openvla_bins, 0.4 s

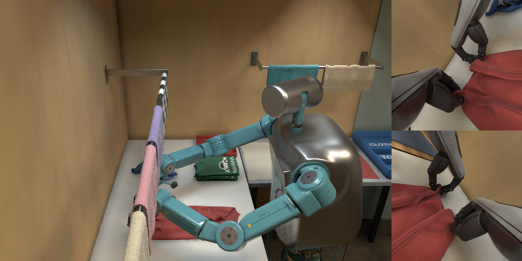R -211 339 1477, 0 89 45, -89 21 -41, 0, tips 14 45 121, 20 59 125, 4 54 122. L -213 392 1371, 0 89 45, 89 20 -40, 3, tips 16 -41 122, 20 -59 124, 5 -59 124. Base. Camera 986, 0 -89 -45

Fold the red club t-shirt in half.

144 107 119 126 126 132 0 128 128 128 128 128 128 128 128 128 147 106 118 130 126 132 0 128 127 128 128 128 128 128 130 128 128 128 128
